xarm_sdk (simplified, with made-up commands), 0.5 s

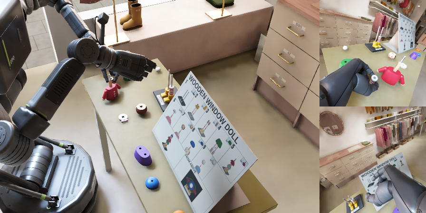R 570 -130 376, 28 71 -65, 93 -37 0, 24, tips 15 20 124, 15 74 125, 6 43 74, -10 40 66, -21 39 60. L 379 201 33, 7 -76 -64, -100 -9 0, 8, tips 15 -30 124, 15 -64 126, 6 -43 74, -10 -40 66, -21 -39 59. Base. Camera 647 -947 982, -2 72 -70, 100 4 1
right.set_servo_cartesian([570.2, -130.1, 376.0, 179.9, -49.5, 68.1])
right.set_gripper_position(216)
right.move_thumb(15.1, 19.5, 124.2)
right.move_index(15.1, 74.4, 125.4)
right.move_middle(6.4, 43.5, 73.8)
right.move_ring(-9.6, 40.2, 65.8)
right.move_little(-21.0, 39.5, 59.8)
left.set_servo_cartesian([378.8, 200.9, 33.3, -179.8, -50.1, -85.3])
left.set_gripper_position(71)
left.move_thumb(15.1, -30.5, 124.5)
left.move_index(15.2, -64.0, 125.5)
left.move_middle(6.0, -43.2, 74.3)
left.move_ring(-9.9, -40.0, 66.5)
left.move_little(-21.4, -38.6, 59.2)
base.move(0.0, 0.0, 0.0)

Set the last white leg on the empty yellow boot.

right.set_servo_cartesian([570.1, -129.8, 376.0, 179.9, -49.5, 68.1])
right.set_gripper_position(217)
right.move_thumb(15.2, 19.5, 124.2)
right.move_index(15.1, 74.3, 125.3)
right.move_middle(6.4, 43.6, 73.9)
right.move_little(-20.8, 39.5, 59.9)
left.set_servo_cartesian([380.4, 201.1, 48.4, -179.8, -50.1, -85.0])
left.set_gripper_position(0)
left.move_thumb(16.1, -38.8, 122.5)
left.move_index(16.4, -56.8, 123.6)
left.move_middle(6.1, -43.3, 68.7)
left.move_ring(-9.9, -40.1, 60.9)
left.move_little(-20.6, -39.1, 55.7)
base.move(0.0, -0.2, 0.0)
